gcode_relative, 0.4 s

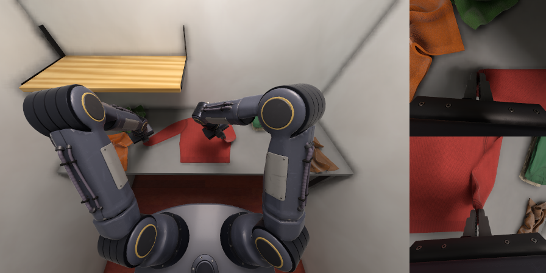R 483 -92 912, 19 -45 -87, 34 -81 48, 3. L 517 348 836, 29 24 -93, 65 -76 0, 4. Base. Head 0 52. Camera 48 1 1468, 61 0 -79, 0 -100 0

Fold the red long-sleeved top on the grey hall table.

T1 G91 G1 X-5.1 Y39.9 Z-23.6 A-4.3 B-1.8 C10.5 S6.1
T2 G91 G1 X0.1 Y0.3 Z-0.2 A0.0 B0.0 C0.0 S6.0
